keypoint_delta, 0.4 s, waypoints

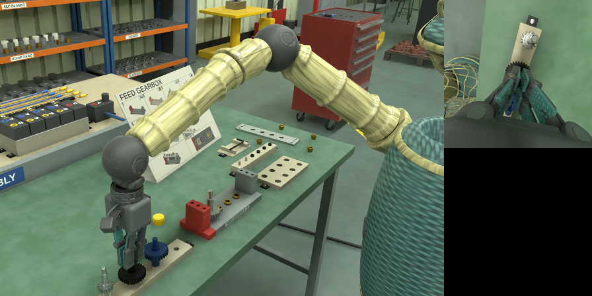R -165 614 732, 0 100 0, -81 0 59, 5. Base. Camera 1527, 2 44 90, 100 -4 0

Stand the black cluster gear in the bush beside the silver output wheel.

R511387517495501502503501496 B500500500
